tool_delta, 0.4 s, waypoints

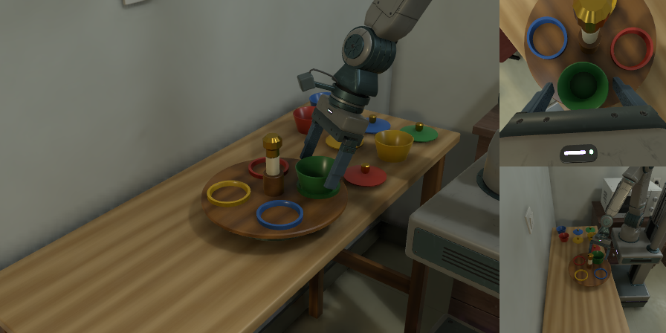R 103 481 858, -37 92 -11, -30 0 95, 102. Camera 574, -2 48 88, 100 5 0

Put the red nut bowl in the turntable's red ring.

R503507478500500500500
